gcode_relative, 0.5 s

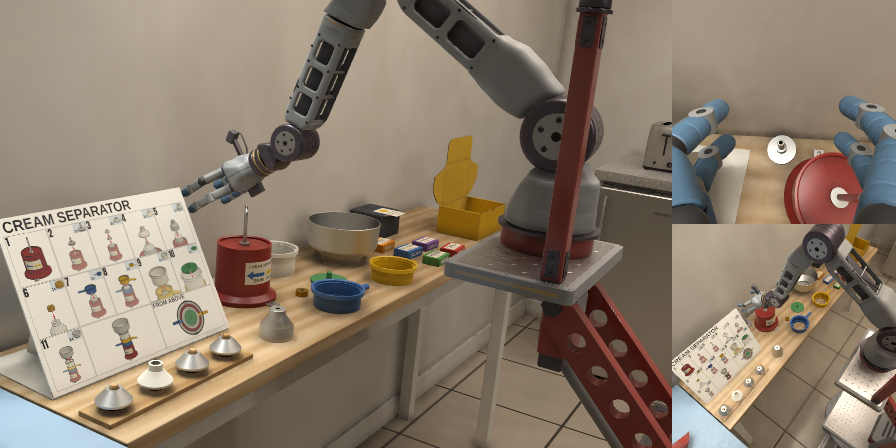R 871 76 235, 82 6 -57, 7 -100 0, 95, tips 18 -55 146, 18 56 147, -18 56 147, -18 -56 147. Base. Camera -212 1382 624, 49 -84 -25, -85 -52 8

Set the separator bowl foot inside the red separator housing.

G91 G1 X37.9 Y13.0 Z-65.6 A0.4 B0.2 C-3.3 S95.8
